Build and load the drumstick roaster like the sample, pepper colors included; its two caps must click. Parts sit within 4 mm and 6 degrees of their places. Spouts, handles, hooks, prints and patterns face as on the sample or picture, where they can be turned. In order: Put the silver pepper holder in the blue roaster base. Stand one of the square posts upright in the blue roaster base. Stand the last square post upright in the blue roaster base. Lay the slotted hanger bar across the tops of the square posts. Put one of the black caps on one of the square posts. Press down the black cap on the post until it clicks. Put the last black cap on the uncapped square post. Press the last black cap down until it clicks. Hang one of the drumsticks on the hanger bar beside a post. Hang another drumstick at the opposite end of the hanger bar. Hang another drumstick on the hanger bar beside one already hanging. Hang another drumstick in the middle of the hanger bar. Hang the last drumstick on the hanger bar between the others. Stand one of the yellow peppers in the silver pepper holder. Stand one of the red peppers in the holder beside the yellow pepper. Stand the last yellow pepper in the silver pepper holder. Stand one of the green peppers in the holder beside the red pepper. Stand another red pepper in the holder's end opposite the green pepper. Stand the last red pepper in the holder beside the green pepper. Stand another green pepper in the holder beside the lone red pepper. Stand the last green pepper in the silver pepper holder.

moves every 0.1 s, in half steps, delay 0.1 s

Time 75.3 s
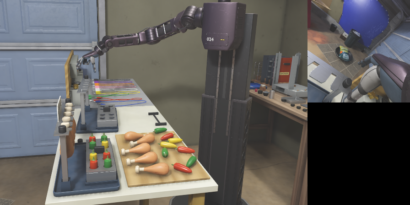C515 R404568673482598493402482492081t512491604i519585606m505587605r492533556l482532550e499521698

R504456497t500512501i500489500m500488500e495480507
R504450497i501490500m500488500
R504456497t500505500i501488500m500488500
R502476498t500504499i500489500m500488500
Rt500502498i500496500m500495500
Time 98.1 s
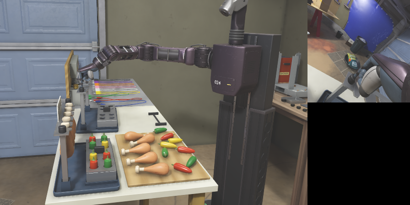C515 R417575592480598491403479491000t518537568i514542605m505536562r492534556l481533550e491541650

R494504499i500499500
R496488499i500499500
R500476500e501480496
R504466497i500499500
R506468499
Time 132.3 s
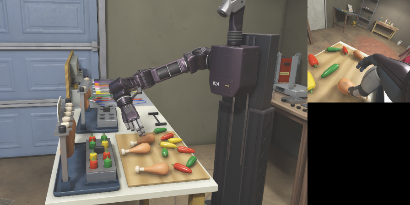C515 R489605526534594508523500403050t512508604i520571605m505571605r492534555l482533550e490570605

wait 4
R504500501
R505498503
hold
R502498502
hold
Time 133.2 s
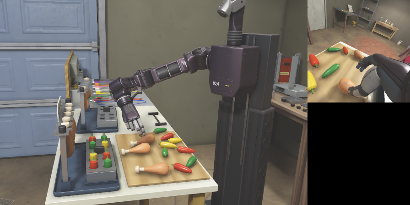C515 R489605526534594508523500403050t512508604i520571605m505571605r492534555l482533550e490570606

hold
R504516499e500500502
R504532499e500502502
R502552500e504512499
R502560500500502500500e510524498
R504564499e511526496
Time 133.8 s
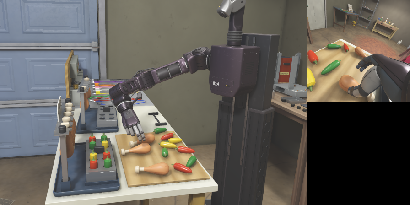C515 R489615526534594508523500403050t512508604i520571605m505571605r492534555l482533550e491572606

R502558500t501505500i500495500m500495500
R504544499
R502528500t500505500i500495500m500495500
R502514500t500504500i500495500m500495500
Rt500504500i500495500m500495500
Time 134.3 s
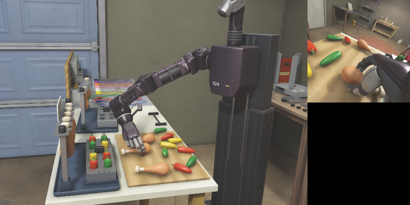C515 R489624526534594508523500403040t513513604i520566605m505565605r492534555l482533550e493576604

Rt500499500i500501500m500495500
Ri500501500m500495500
Rt500504500i500497500m500499500
Rt501510499i500494499m500498499r500500498l501500499
Rt501512499m500498499l501500498
Rr500500497
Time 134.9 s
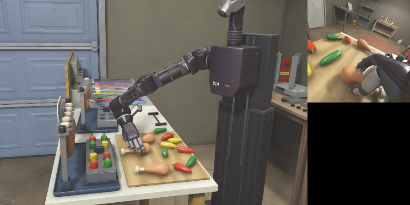C515 R489625526534594508523500403037t513514605i520564605m505562605r492534554l482533549e493576604

Ri499494500m500495499l501500498
R502496502i499493499r500500498l500500498
R502480502r500500498
R501458504
R493428518499500506500t500511498r500500498l500500498
R485406540497502515500r500500498
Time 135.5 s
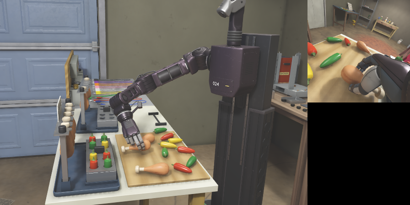C515 R488618527533594508523500403036t513514605i520563605m505561605r492534551l482533546e491573607

R474400566493504528500r500500498
R464408589491504538500t501511498r500501498l500501498
R456428607490504545500
R453448615491504547500e508450633
R451466622491504547500
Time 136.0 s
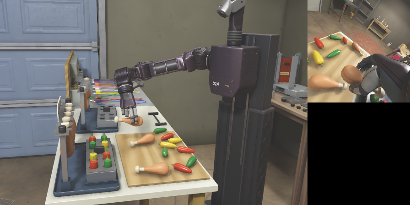C515 R478598549502600500519500402036t512514604i520563605m505561605r492535548l482534543e488561635

R449476624493504546500r499501499l500501500
R447486627493506546500
R447490627493506548500
R447496625493504548500
R447498623495504546500
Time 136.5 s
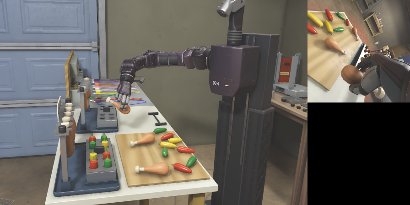C515 R461595583458590494514500401036t512514604i520563605m505561605r491536547l482535543e501548666

R445502625495506546500
R446502621495506546500e568436564
R454502607496504542500
R462500585496504533500
R468502574498504529500
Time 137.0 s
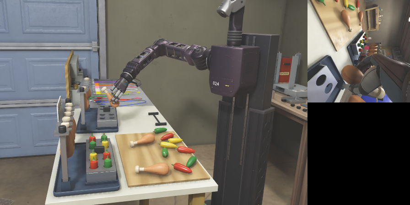C515 R449595610430571492511500401036t513514604i520563605m505561605r491536547l482535543e515534679

R470502565499504527500e529504521
R474502556498504523500e532536528
R477500547498502519500e534558528
R480502545500500518500
R480500543500500518500
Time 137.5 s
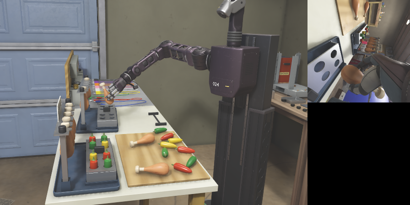C515 R442595623419558493508500400036t513514604i520564605m505561605r491536547l482535543e523541686

R477504549500502520500e538574517
R468504565499504527500e543592512
R464506576498502531500e543608502
R453508581498502533500e531622484
R438510577499502535500e507620462
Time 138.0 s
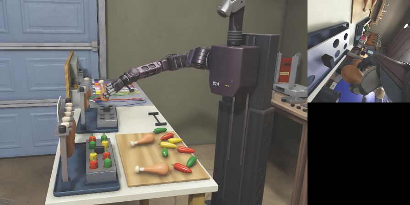C515 R434596640408539494506500400036t513514604i520564605m505561605r491536547l482535543e533564687

R432508558500504529500e479602447
R438504528499502516500e464564450
R458498504e465528466
R479494498
R496494499500502502500
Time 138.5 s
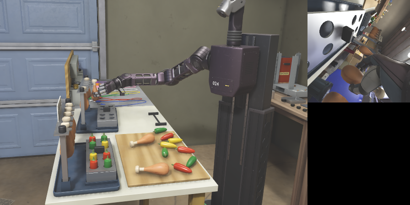C515 R421598648404527495505500400036t513514604i520564605m505561605r491536547l482535543e527579678

hold
hold
hold
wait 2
R501498496
hold
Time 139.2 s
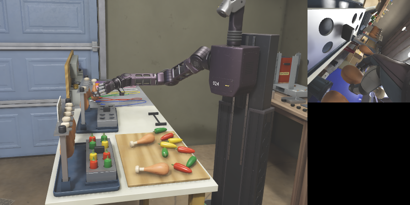C515 R421597648404526496504500400036t513514604i520564605m505561605r491536547l482535543e527579678

hold
hold
R489496496500508502500
R476494492503516504500
R467494490503516504500
R466496490503510504500
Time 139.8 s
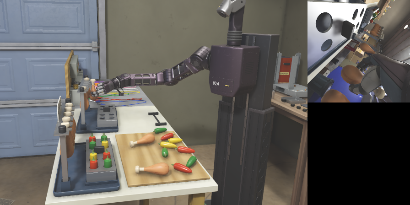C515 R418597647403525502498501400036t513514604i520564605m505561605r491536547l482535543e525578677

R466498492500506502500e470512471
R470500494e472528461
R481504496e481530465
R491508496e487522474
R497504496e493510487
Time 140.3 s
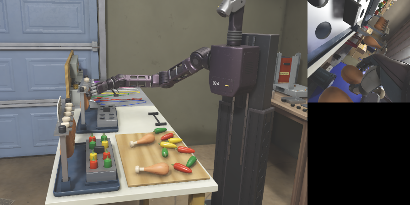C515 R410598646403524506494501400036t513514604i520564605m505561605r491536547l482535543e520583670

Re496504493
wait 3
Rt500506499i500497500m500497499
Rt501500500i500499500m500499500
Rt500498500i500502500m500502500
Rt500496500i500504500m500505500
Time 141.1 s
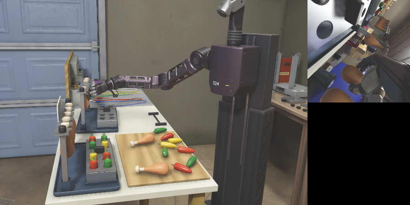C515 R410598646403524506494501400037t513513604i520564606m505561606r491536547l482535543e519583669

Rt500495500i500506500m500509500r500500501l500500501
Ri500504500m500507500r500499504l500499503
Rt500499500r500499503
Rr500499505l501499504
R514500497r500499504l501499503
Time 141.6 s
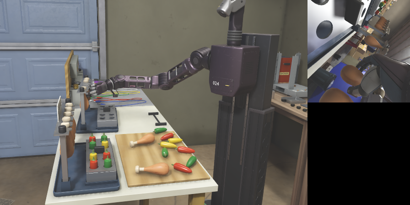C515 R410598646403524506494501400049t513508604i520570605m506570606r491535550l481534546e519583669

R538500497r500499504l501499503
R556498495t500499500i500501500m500501500r500500502
R566498495
R552498496r500500501l500500501
R528498497
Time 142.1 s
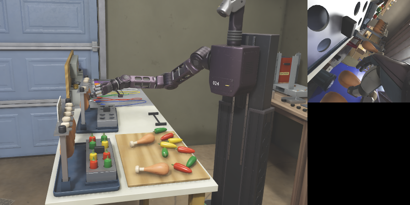C515 R421598645403524506494501400050t513508604i520570605m506570606r491534555l482533549e530584676

hold
R500500498
hold
hold
R502494500502500500500
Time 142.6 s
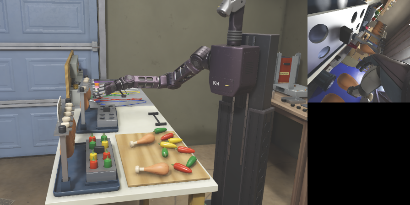C515 R423598645403524506494501400050t513508604i520570605m506570606r492534555l482533550e531584676

R500486502502498498500
R499472506503496495500
R500458508505494493500
R499444504508492490500
R499432494510490488500
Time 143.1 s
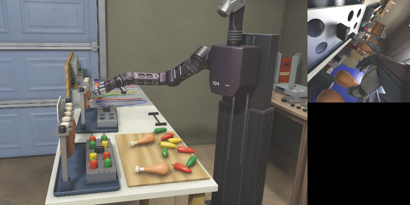C515 R422592647404527504497504400050t513508604i520570605m506570605r492534555l482533550e529576680

R500422478511488484500
R501420455512484479500e460408512
R504424428513482475500e449402500
R509434398514480469500e442404485
R517452370515478464500e428412465
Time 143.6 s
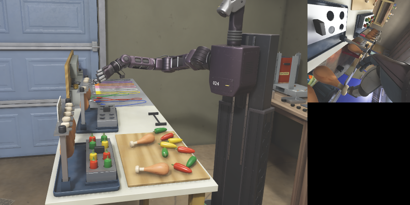C515 R423574637410543496511513402050t513508604i520570605m506570606r492534555l482533550e519554682

R531476345516478458500e421426448
R546502330515478454500
R565524322515478450500
R586546324516480448500
R604564333518482446500
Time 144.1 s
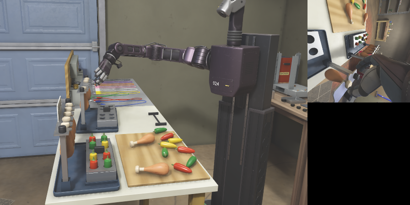C515 R436576593438577489538517409050t513508604i520570605m506570606r492534555l482533550e500540665

R620574344517484444500e438514402
R628578363515488444500
R633578386516492446500
R629566409515494450500
R624558427513496455500
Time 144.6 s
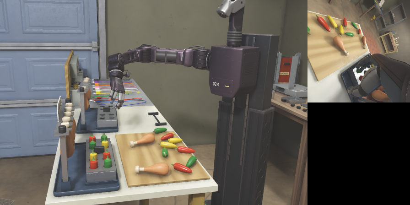C515 R465594563476597496552510415050t513508604i520570605m506570606r492534555l482533550e488544641

R613550443512498459500e494582446
R595538457511498465500e513648455
R576532473508500470500e520632466
R558524483506502476500e515580475
R538510488504502487500e507532486
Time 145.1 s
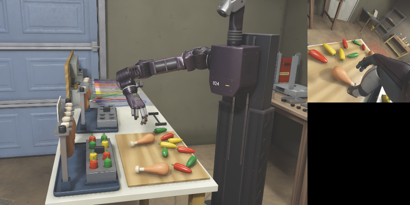C515 R491605551508599506555501416050t513508604i520570605m506570606r492534555l482533550e489566630

R521504494503500493500e503512493
hold
hold
R502516500e501500504
R502534500e501500504
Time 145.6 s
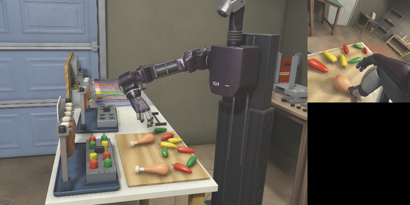C515 R494606551512599507555500416050t513508604i520570605m506570606r492534555l482533550e489568629

R500552500e503506504
R500560500
R502564500
R502560500498500502500t500505500i500495500m500495500
R502546500
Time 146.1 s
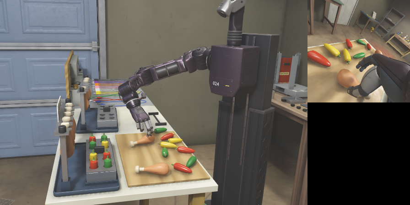C515 R493619551512599507555500416050t513508604i520570605m506570606r492534555l482533550e491572629

R502528500t500505500i500495500m500495500
R502512500t499504500i500495500m500494500
Rt499504500i500494500m500494500
Rt500499500i500499500m500494500
R502500500m500494500
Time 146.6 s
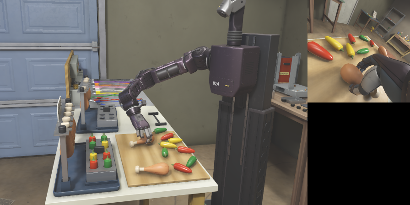C515 R493624551511599507555500416037t512513605i521564606m506561606r492534555l482533550e491574629

Rm500494500
Rt500504499i499497499m500499499
Rt500509499i499495499m500499498r500500498l500500498
Rt500508500i499497500m500500499
Rt500507500i500497500m500498500r500500497l501500498
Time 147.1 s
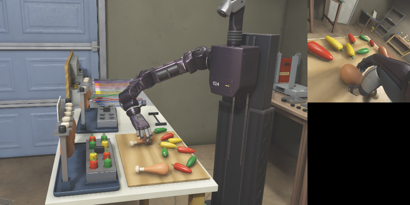C515 R493625551511599507555500416035t512513604i520563605m506559605r492534554l482533549e491574629

R502496500i500496500m500497500l501500498
R502480502t500507499i500495499m500496499r500500498
R497458507r500500498l500500498
R481438530494504509500r500500498
R463432558488508521500r500500498l500501498
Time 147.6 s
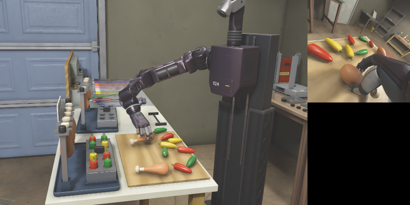C515 R493620552510599506555500416035t512514605i520562605m506559605r492534551l482533546e491571632

R447440584480514534500
R441456595476516543500t501509499m499496499r500501498
R438472598473518548500t501511498i499495499l500501499
R438478598473518550500i499494499r500501498l500501499
R436482598476518554500l500501499
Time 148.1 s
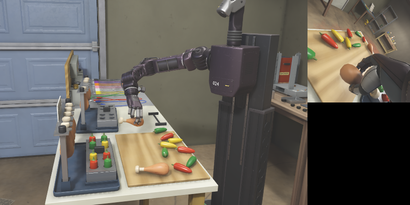C515 R476608575473595486542499409034t512514604i520563605m505558605r492535549l482534544e499555662

R436484598480518555500m500495498r500501499l500501499
R435486596480518555500
R437484592482518552500e545432544
R450486575486514543500e540466537
R463490552490510531500e532502530
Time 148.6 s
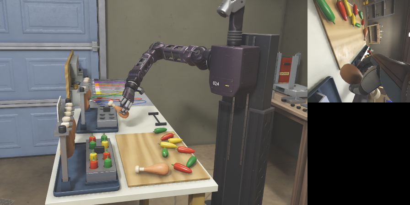C515 R459604598433571480528500404034t513514604i520562605m505558605r492535548l482535543e511537677

R473492538492508524500
R474496536494508522500
R475494538496508523500
R470494545495510527500
R463494552494512534500
